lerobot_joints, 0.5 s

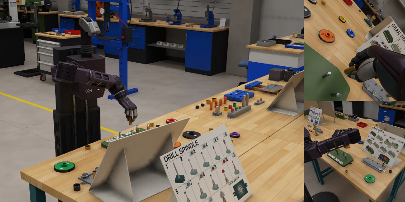R joints 106 21 -109 125 -125 69 -86, 431 45 1012, 0 0 -100, 94 35 0, 9, tips 13 29 104, 20 50 105, 5 50 105, -9 36 47, -18 35 43. Torso joints 691. Base. Camera 2007 -935 1671, -78 55 -29, 57 82 2
{"j1.pos": 105.8, "j2.pos": 21.1, "j3.pos": -109.3, "j4.pos": 124.6, "j5.pos": -124.6, "j6.pos": 68.8, "j7.pos": -86.2, "grip.pos": 11, "thumb_x.pos": 13.2, "thumb_y.pos": 28.5, "thumb_z.pos": 104.5, "index_x.pos": 20.2, "index_y.pos": 49.8, "index_z.pos": 104.6, "middle_x.pos": 5.2, "middle_y.pos": 49.8, "middle_z.pos": 105.2, "ring_x.pos": -8.8, "ring_y.pos": 35.5, "ring_z.pos": 47.4, "little_x.pos": -18.3, "little_y.pos": 35.2, "little_z.pos": 43.0, "t1.pos": 691.1, "forward.pos": 0.0, "left.pos": 0.0, "turn_left.pos": 0.0}

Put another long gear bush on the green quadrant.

{"j1.pos": 103.5, "j2.pos": 17.1, "j3.pos": -109.9, "j4.pos": 125.2, "j5.pos": -127.8, "j6.pos": 67.4, "j7.pos": -85.9, "grip.pos": 0, "thumb_x.pos": 13.3, "thumb_y.pos": 40.5, "thumb_z.pos": 100.5, "index_x.pos": 19.2, "index_y.pos": 45.0, "index_z.pos": 102.8, "middle_x.pos": 4.9, "middle_y.pos": 42.8, "middle_z.pos": 102.2, "ring_x.pos": -9.0, "ring_y.pos": 35.8, "ring_z.pos": 47.3, "little_x.pos": -18.0, "little_y.pos": 35.0, "little_z.pos": 43.2, "t1.pos": 691.0, "forward.pos": -0.1, "left.pos": -0.2, "turn_left.pos": 0.0}
